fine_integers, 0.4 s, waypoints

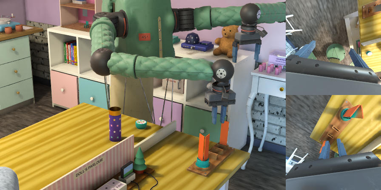R 940 -57 175, 0 0 -100, -15 -99 0, 24. L 700 229 338, 0 0 -100, 0 -100 0, 110. Base. Camera 2237 -949 873, -86 37 -36, 39 92 1
93983,-5706,17524,31286,-2418,38,2364,70003,22883,33752,-31410,-12,45,11000,0,0,0

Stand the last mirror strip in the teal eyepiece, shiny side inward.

89888,71,16835,30610,6995,63,2364,69991,22885,33754,-31401,-12,24,11000,12,3,2
